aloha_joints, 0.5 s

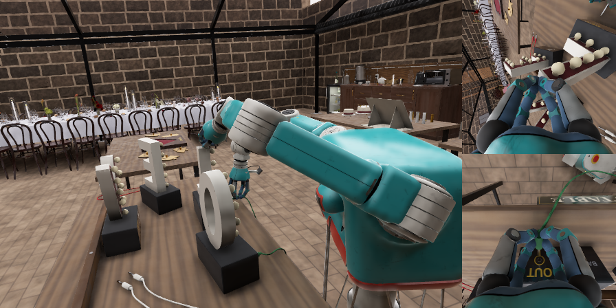R joints 71 86 -72 118 89 -71 -18, 429 -351 47, 13 6 -99, 38 92 11, 12, tips 0 -11 122, 11 0 122, 0 15 123, -14 0 123. L joints 124 18 -84 73 -98 42 -85, 516 -213 315, 55 -61 -57, -79 -17 -59, 0, tips 0 5 124, 6 0 124, 0 -6 124, -5 0 123. Torso joints 348. Base. Camera 305 766 546, 12 -96 -27, -99 -10 -8
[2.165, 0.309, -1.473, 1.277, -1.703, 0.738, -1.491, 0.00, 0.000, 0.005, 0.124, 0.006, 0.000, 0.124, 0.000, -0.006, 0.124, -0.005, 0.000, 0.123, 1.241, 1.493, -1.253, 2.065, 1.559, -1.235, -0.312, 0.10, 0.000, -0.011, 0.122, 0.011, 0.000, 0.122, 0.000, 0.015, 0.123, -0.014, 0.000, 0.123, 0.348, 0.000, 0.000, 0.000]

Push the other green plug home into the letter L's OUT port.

[2.154, 0.296, -1.482, 1.277, -1.704, 0.737, -1.483, 0.00, 0.000, -0.013, 0.112, -0.021, 0.000, 0.104, 0.000, 0.019, 0.105, 0.019, 0.000, 0.106, 1.260, 1.429, -1.250, 1.985, 1.572, -1.267, -0.342, 0.00, 0.000, -0.001, 0.117, -0.003, 0.000, 0.113, 0.000, -0.002, 0.114, 0.003, 0.000, 0.114, 0.348, 0.000, 0.000, 0.000]
